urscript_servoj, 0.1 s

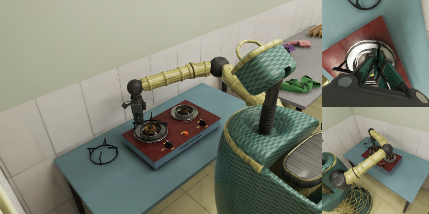R joints 100 17 81 89 -81 -84 22, 762 102 163, 1 0 -100, 75 -66 0, 5. Torso joints 607. Base. Camera -328 695 1080, 68 -47 -56, -60 -80 -6
servoj([1.7406, 0.2967, 1.4205, 1.5586, -1.4123, -1.4711, 0.3870])
rq_move(244)
set_torso([0.607])
set_base([0.000, 0.000, 0.0000])

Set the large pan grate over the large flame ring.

servoj([1.7392, 0.2946, 1.4205, 1.5549, -1.4109, -1.4757, 0.3859])
rq_move(255)
set_torso([0.605])
set_base([0.000, 0.000, -0.0005])
